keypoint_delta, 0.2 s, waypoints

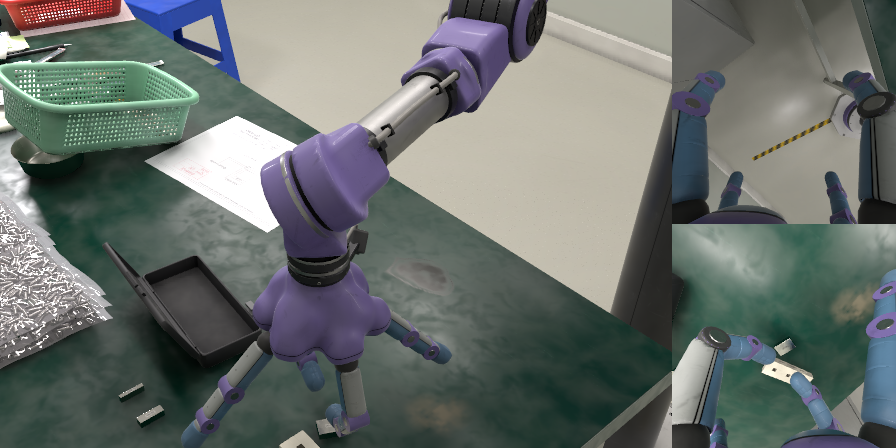R -11 676 585, 3 100 -6, 41 -7 -91, 34, tips 0 -28 163, 143 0 160, 0 25 162, -146 0 157. L 339 592 337, 0 100 0, -80 0 61, 195, tips 0 110 179, 110 0 179, 0 -110 179, -110 0 179. Camera 724, 0 60 80, 100 0 0

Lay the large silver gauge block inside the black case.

R500500500502500496498500504t500499501i501500499m500492496r503500502 L500500500
